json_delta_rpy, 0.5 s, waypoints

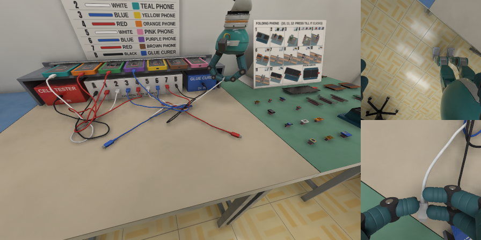R 346 -461 96, -2 -1 -100, 98 18 -2, 5, tips 0 -10 128, 12 10 130, -12 13 131. L 346 331 490, 0 0 -100, 0 -100 0, 126, tips 0 75 145, 12 -74 147, -12 -74 147. Base. Head -46 39. Camera 168 -61 256, 54 -56 -63, -72 -70 0

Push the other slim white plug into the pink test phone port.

{"right": {"position": {"x": 45.3, "y": 3.4, "z": 18.6}, "rotation": {"roll": -0.3, "pitch": 1.0, "yaw": 35.8}, "grip": 0.00, "thumb": {"thumb_x": 0.0, "thumb_y": 13.9, "thumb_z": -10.2}, "index": {"index_x": 0.0, "index_y": -11.8, "index_z": -7.4}, "middle": {"middle_x": 0.0, "middle_y": -15.1, "middle_z": -8.3}}, "left": {"position": {"x": 0.0, "y": -0.1, "z": 0.0}}, "head": {"pan": 0.1, "tilt": 0.0}}
